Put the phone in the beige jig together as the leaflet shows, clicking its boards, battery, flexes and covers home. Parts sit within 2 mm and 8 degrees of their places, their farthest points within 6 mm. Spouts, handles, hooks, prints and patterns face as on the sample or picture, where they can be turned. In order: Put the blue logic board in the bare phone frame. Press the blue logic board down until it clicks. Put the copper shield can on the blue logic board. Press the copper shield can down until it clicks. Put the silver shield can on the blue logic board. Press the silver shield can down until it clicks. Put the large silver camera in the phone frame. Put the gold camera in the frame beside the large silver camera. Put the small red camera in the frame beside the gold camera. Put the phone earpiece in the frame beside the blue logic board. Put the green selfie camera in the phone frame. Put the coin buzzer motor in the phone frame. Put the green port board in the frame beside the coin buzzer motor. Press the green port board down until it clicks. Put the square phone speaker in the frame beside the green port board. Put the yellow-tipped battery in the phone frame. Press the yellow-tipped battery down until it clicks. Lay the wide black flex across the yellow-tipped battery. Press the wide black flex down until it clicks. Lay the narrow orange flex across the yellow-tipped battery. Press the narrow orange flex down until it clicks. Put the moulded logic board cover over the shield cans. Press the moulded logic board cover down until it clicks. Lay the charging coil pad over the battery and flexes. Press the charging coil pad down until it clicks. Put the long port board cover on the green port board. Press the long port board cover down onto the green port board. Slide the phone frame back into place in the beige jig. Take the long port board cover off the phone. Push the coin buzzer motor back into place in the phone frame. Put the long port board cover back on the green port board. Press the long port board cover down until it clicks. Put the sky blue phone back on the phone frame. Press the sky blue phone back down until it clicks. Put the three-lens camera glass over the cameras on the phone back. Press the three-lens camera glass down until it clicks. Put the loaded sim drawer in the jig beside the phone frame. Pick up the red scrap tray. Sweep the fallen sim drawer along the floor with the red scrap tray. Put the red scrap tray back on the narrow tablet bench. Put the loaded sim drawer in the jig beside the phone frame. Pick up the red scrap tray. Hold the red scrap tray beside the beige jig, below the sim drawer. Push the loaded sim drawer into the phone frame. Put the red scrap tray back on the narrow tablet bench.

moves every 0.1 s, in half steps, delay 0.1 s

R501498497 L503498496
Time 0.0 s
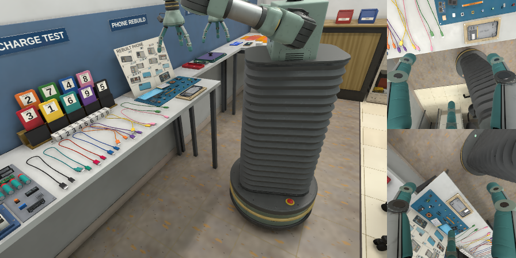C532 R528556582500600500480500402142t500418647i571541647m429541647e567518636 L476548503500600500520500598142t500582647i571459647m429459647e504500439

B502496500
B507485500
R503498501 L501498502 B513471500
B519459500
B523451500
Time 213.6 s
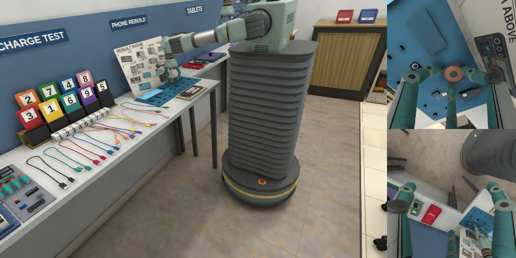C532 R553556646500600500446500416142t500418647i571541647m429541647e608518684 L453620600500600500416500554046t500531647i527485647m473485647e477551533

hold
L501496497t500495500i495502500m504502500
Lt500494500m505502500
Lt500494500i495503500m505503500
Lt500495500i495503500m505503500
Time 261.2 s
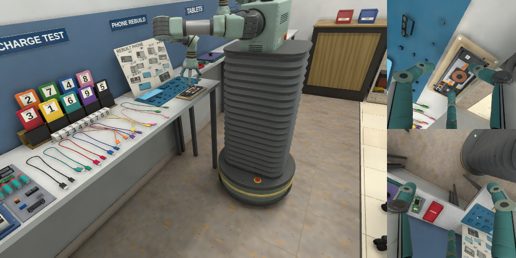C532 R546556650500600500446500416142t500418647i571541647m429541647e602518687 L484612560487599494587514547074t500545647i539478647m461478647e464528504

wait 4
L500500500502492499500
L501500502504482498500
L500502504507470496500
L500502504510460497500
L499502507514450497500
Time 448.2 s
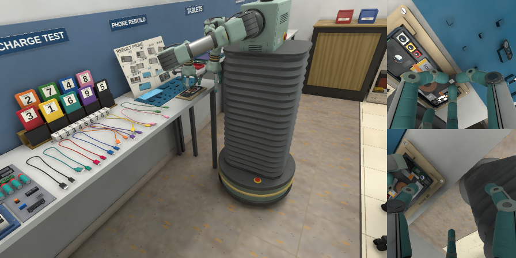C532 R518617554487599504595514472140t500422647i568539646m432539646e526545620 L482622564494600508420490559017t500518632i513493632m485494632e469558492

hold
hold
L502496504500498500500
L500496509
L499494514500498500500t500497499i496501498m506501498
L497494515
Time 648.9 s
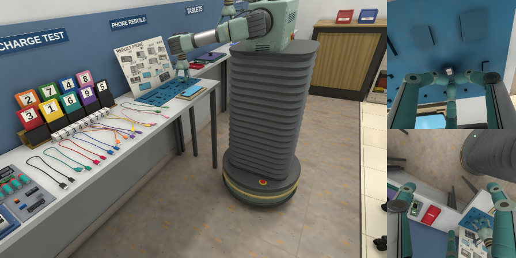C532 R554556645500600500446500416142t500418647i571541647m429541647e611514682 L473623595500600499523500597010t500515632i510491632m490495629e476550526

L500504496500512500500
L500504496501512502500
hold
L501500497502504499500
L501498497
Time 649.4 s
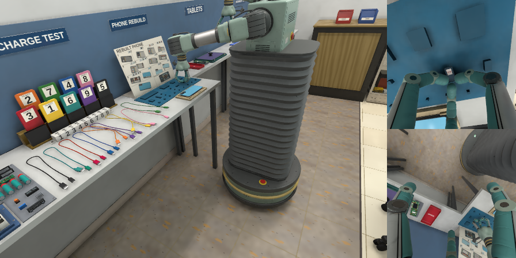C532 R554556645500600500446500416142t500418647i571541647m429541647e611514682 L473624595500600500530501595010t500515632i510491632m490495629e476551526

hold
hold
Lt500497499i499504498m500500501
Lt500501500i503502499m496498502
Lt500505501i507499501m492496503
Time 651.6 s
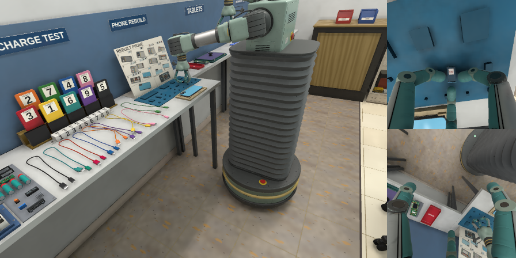C532 R554556645500600500446500416142t500418647i571541647m429541647e611514682 L473624595499600499525501597027t500522632i519489633m482489633e476551527

L499498498498492501500
hold
hold
hold
Lt500495501i495503500m505503500
hold
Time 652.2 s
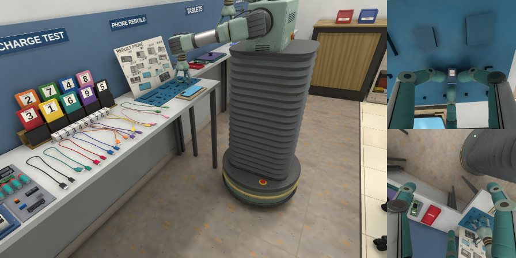C532 R554556645500600500446500416142t500418647i571541647m429541647e611514682 L472624596499600498518503598027t500522632i519489633m482489633e477551528

Lt500495500
Lt500496500i495502500m504503500
Lt500498500i499501500m501501500
Lt500499499i497502498m503502498
Lt500498497i496503496m504502496
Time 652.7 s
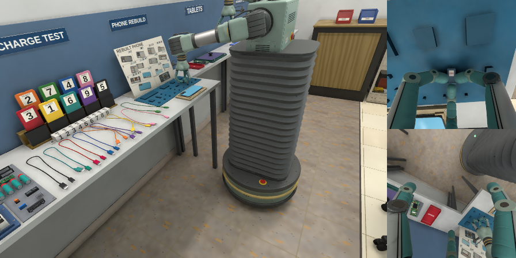C532 R554556645500600500446500416142t500418647i571541647m429541647e611514682 L472624596499600498518503598014t500515633i513492633m487493633e477551528

Lm504502497
Lt500497498i496503498m504502498
Lt500497499m503502499
Li497502499
Lt500498500m502501499
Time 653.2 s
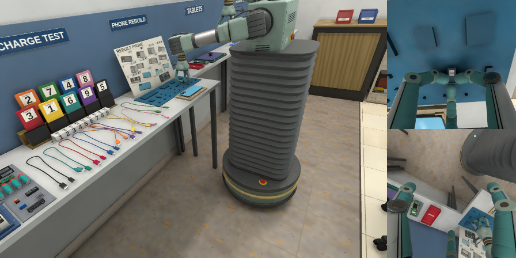C532 R554556645500600500446500416142t500418647i571541647m429541647e611514682 L472624596499600498518503598011t500515632i512493632m489494631e477551528

hold
hold
L501498497
L501496497
L501494497
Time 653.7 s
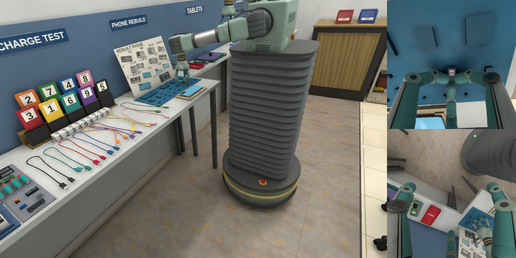C532 R554556645500600500446500416142t500418647i571541647m429541647e611514682 L472624596499600498518503598011t500515632i512493632m490494631e477551528

L501492497
hold
hold
hold
L503480496
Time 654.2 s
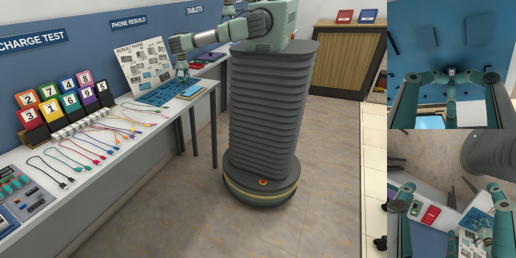C532 R554556645500600500446500416142t500418647i571541647m429541647e611514682 L472623596499600498518503598011t500515632i512493632m490494631e477550528

L505464488i498502499m502502498
L513462461499498498500
L523474430498498496500
L531484403497498495500
L535488389497498495500
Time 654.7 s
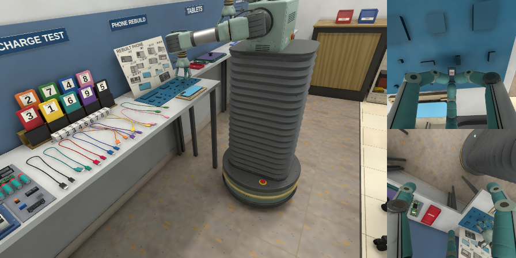C532 R554556645500600500446500416142t500418647i571541647m429541647e611514682 L475618588500600497517503598011t500515633i512493633m489494631e474547522

L539492383496498493500m503502498
L539494383496498493500t500498498i497503498
L539498383495498491500
L539502385495498491500
L539508385495498491500m503502498
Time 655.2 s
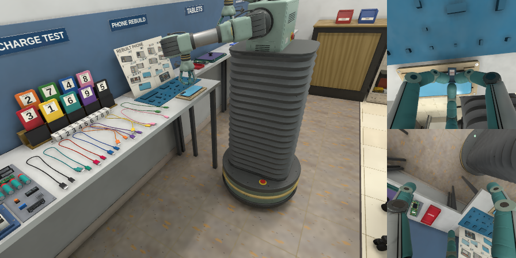C532 R554556645500600500446500416142t500418647i571541647m429541647e611514682 L484617561505600495516505599011t500515632i512494633m489495631e472546497

L538510386496498493500t500498499i498502498m502502498
L535510394496498493500
L531508408497498495500
L525506429498498496500i498502499
L518504449498498496500
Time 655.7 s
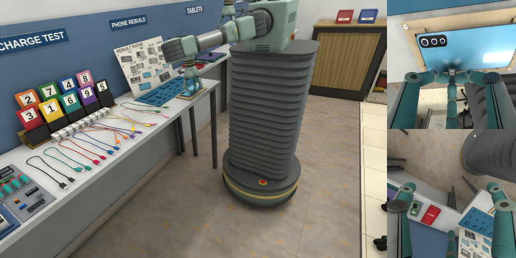C532 R554556645500600500446500416142t500418647i571541647m429541647e611514682 L492619536510599492514506599011t500515632i512494632m489495631e477546474

L510506472
L503510489
L500512500
L499510503
L500506500
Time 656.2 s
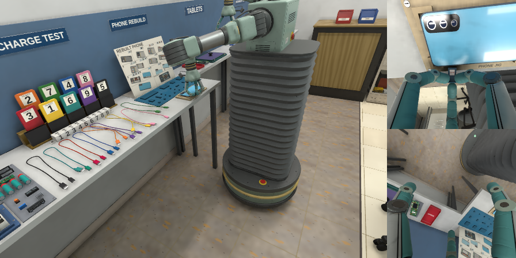C532 R554556645500600500446500416142t500418647i571541647m429541647e611514682 L493622532511599492514507599011t500515632i512494633m489495631e479547468

L502502499
hold
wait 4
L500496500498502501500
L499496498
hold
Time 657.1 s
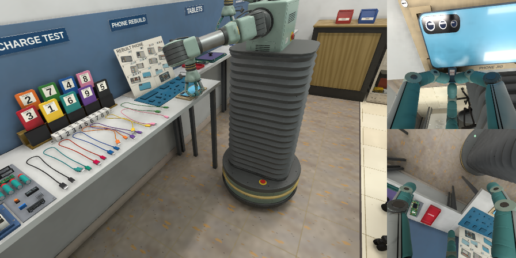C532 R554556645500600500446500416142t500418647i571541647m429541647e611514682 L493622532511599492514507599011t500515632i512494633m489495631e479547469

L499498498
L498498501
hold
hold
hold
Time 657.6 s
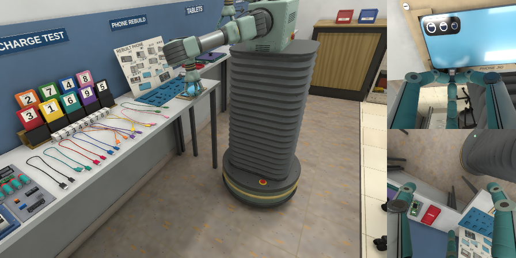C532 R554556645500600500446500416142t500418647i571541647m429541647e611514682 L493622532511599491515508599011t500515632i512494633m489495631e479547469

hold
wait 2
L500500500i498503497m503501498
Lt500497499
L500500500m504501498
L500500500i498504498
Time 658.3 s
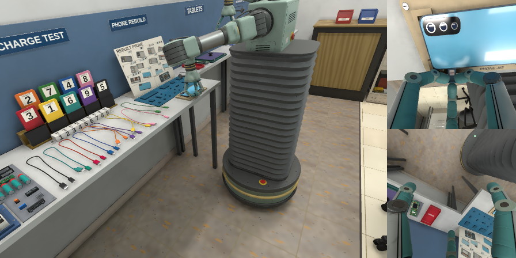C532 R554556645500600500446500416142t500418647i571541647m429541647e611514682 L493623532511599491515508599011t500515633i512494632m489495631e479547469

hold
L500502500
hold
Lt500497498i496502498m503501499
L500500500t500497498i495501497m504502498
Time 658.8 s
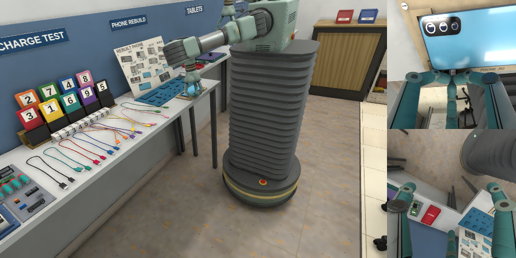C532 R554556645500600500446500416142t500418647i571541647m429541647e611514682 L493623532511599491515508599008t500513632i511495632m490495631e479548469

Lt500498499
Li496502498m505502498
hold
Lm504501499
Lt500501501i499501499m502501499
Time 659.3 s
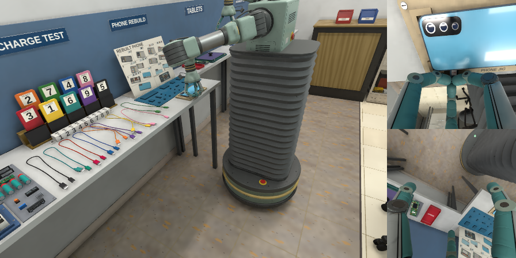C532 R554556645500600500446500416142t500418647i571541647m429541647e611514682 L493623532511599491515508599004t500510630i508495632m491495631e479548469

Li499500499
Lt500502502i500500499m501500500
hold
L503498501i501500500
hold
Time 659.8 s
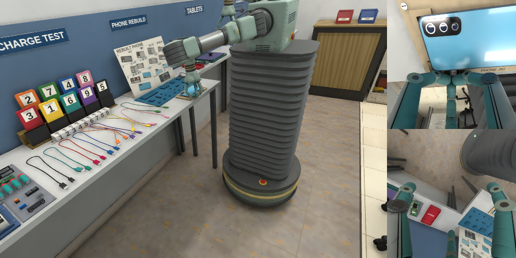C532 R554556645500600500446500416142t500418647i571541647m429541647e611514682 L492623532511599491515508599005t500511631i509495632m491494632e479548469

Lt500502501m500500499
Lt500501501m501501499
hold
hold
L501498497m501500500
hold
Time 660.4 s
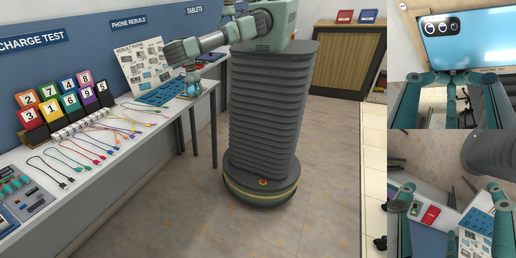C532 R554556645500600500446500416142t500418647i571541647m429541647e611514682 L493624532511599491515508599006t500511631i510495632m491495632e479548470

hold
hold
L501496497
hold
hold
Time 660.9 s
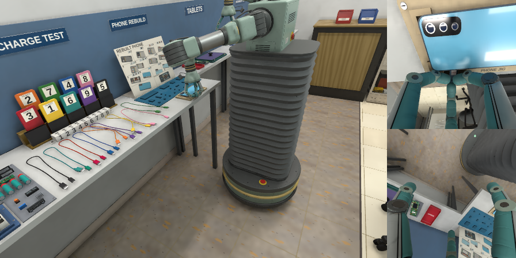C532 R554556645500600500446500416142t500418647i571541647m429541647e611514682 L492624532511599491515508599007t500512631i510495632m491494632e479548469

hold
L501498497
hold
Li500499500m499500500
L499498498
